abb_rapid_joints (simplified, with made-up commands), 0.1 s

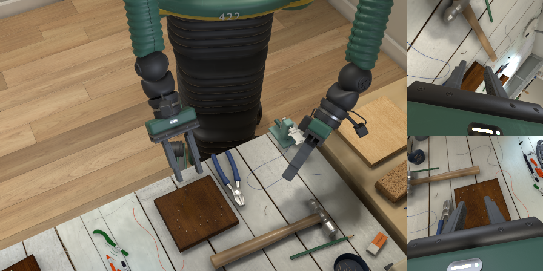R joints 6 44 6 117 149 24 8, 603 -136 873, 63 25 -73, 37 -93 0, 40. L joints 22 55 19 102 88 25 -42, 618 103 861, 47 -55 -69, 61 -36 71, 40. Torso joints 647. Camera 1181 -146 1780, -60 5 -80, 8 100 0
T_ROB_R: MoveAbsJ [6.3,43.9,6.5,117.3,148.8,24.1,8.1], v10, fine, tool0;
T_ROB_R: g_MoveTo 40.0;
T_ROB_L: MoveAbsJ [21.5,54.8,19.1,101.7,88.1,24.8,-42.2], v10, fine, tool0;
T_ROB_L: g_MoveTo 39.9;
Set_torso [646.9];

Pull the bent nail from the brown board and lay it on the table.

Stop;
